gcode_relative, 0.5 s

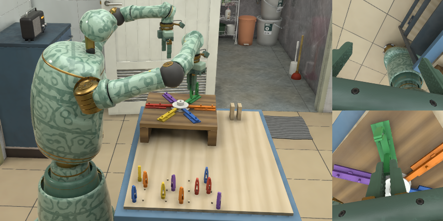R 559 -61 170, 1 0 -100, 68 -73 1, 9. L 524 298 217, -1 0 -100, 0 -100 0, 110. Base. Camera 99 -1628 864, 19 87 -44, 98 -21 1

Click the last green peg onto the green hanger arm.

T1 G91 G1 X0.0 Y-0.9 Z-1.2 A0.0 B0.0 C0.0 S0.1
